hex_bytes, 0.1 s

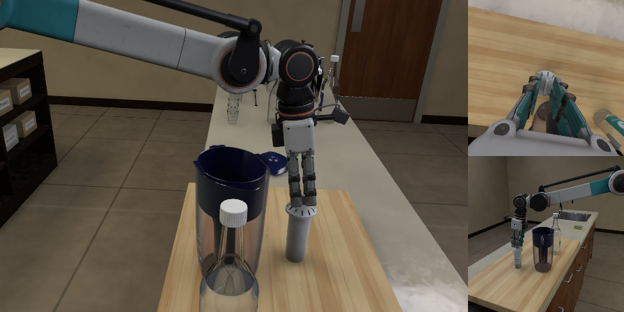R 152 400 717, 18 98 -1, -6 0 -100, 26. Camera 623, 2 42 91, 100 -5 0

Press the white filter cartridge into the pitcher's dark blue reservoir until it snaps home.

8047FF801800800800C91
